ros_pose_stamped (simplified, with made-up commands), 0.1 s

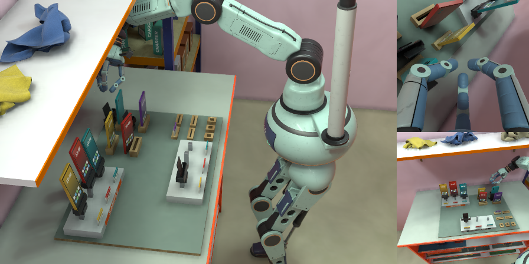R 663 -55 200, 20 71 -68, 93 9 36, 18, tips 0 -17 146, 15 9 146, -15 9 147. Base. Camera 514 1472 1231, -9 -77 -63, -99 11 0
pose: {position: {x: 0.6629, y: -0.0551, z: 0.1998}, orientation: {x: -0.563, y: -0.722, z: -0.372, w: 0.154}}
gripper: {position: 0.0184}
thumb: {thumb_x: 0.0000, thumb_y: -0.0173, thumb_z: 0.1464}
index: {index_x: 0.0148, index_y: 0.0087, index_z: 0.1464}
middle: {middle_x: -0.0146, middle_y: 0.0088, middle_z: 0.1465}
base: {forward: 0.0000, left: 0.0000, turn_left: 0.000}

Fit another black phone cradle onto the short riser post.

pose: {position: {x: 0.6812, y: -0.0919, z: 0.1683}, orientation: {x: -0.513, y: -0.751, z: -0.396, w: 0.130}}
gripper: {position: 0.0188}
index: {index_x: 0.0143, index_y: 0.0082, index_z: 0.1459}
middle: {middle_x: -0.0139, middle_y: 0.0086, middle_z: 0.1462}
